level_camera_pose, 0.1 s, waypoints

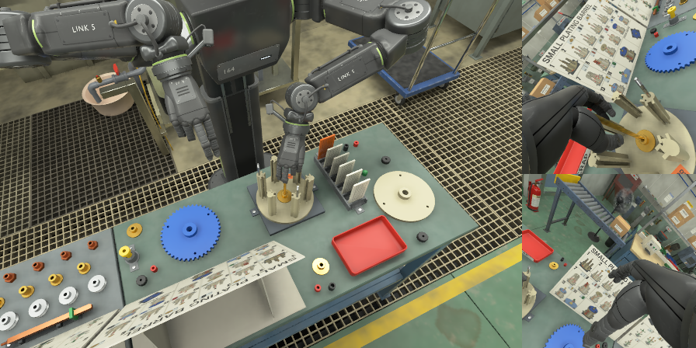R -131 426 386, 0 100 0, 40 0 -92, 81, tips 13 -11 103, 20 89 104, 5 90 105, -9 33 56, -18 33 50. L 28 670 465, 0 100 0, 28 0 96, 28, tips 12 -19 105, 19 -59 105, 5 -59 105, -8 -34 52, -18 -33 47. Base. Camera 824, -5 82 57, 100 6 0
R467607347500600500540500408081t500500500i500500500m500500500r500500500l500500500 L507668366500600500528500596028t500500500i500500500m500500500r500500500l500500500 B500500500

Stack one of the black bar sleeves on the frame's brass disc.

R469608347501600500540500408074t500508501i500489501m500492500l500500502 L507665366499600500528500596028m501500500r500500502l500500501
